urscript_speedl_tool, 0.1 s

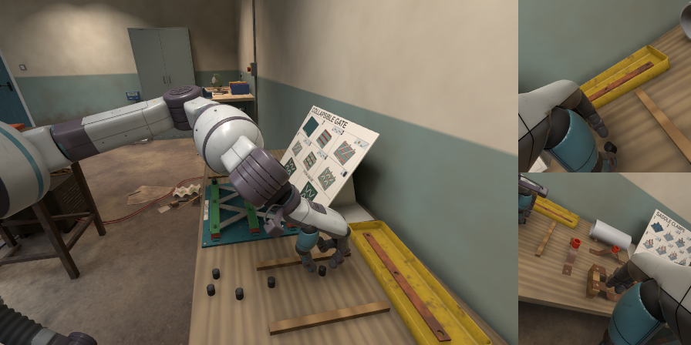R -190 252 58, 0 100 0, 99 0 -17, 119, tips 21 -14 152, 30 130 154, 6 130 155. L 128 399 368, 7 100 1, -98 7 -17, 14, tips 22 -34 153, 23 -82 155, 9 -55 93. Camera 424, -1 43 90, 100 2 0

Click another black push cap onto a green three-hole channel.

speedl(in_tool([0.000, 0.001, 0.000, 0.00, 0.00, 0.00]), a=5) # right
rq_move(0) # right
set_thumb([0.000, 0.000, 0.000]) # right
set_index([0.000, 0.000, 0.000]) # right
set_middle([0.000, 0.000, 0.000]) # right
speedl(in_tool([0.001, 0.001, 0.019, 0.01, 0.02, 0.00]), a=5) # left
rq_move(225) # left
set_thumb([0.000, 0.000, 0.000]) # left
set_index([0.000, 0.000, 0.000]) # left
set_middle([0.000, 0.000, 0.000]) # left
